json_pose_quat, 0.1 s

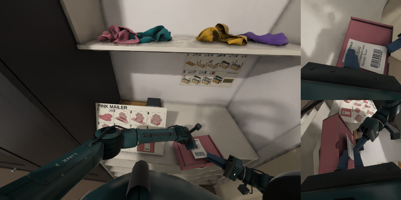R 300 -331 854, 65 73 -21, 21 9 97, 16. L 394 -284 846, 20 -60 -77, -98 -14 -14, 0. Base. Head -5 40. Camera 114 -6 1421, 76 -6 -64, -8 -100 0
{"right": {"position": [0.300, -0.331, 0.854], "rotation": [0.196, 0.312, 0.711, 0.599], "gripper": 0.016}, "left": {"position": [0.394, -0.284, 0.846], "rotation": [0.167, 0.696, -0.634, 0.293], "gripper": 0.000}, "base": [0.000, 0.000, 0.000], "head": [-0.079, 0.698]}

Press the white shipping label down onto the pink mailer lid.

{"right": {"position": [0.288, -0.346, 0.856], "rotation": [0.195, 0.311, 0.712, 0.599]}, "left": {"position": [0.394, -0.283, 0.843], "rotation": [0.165, 0.697, -0.635, 0.290]}}
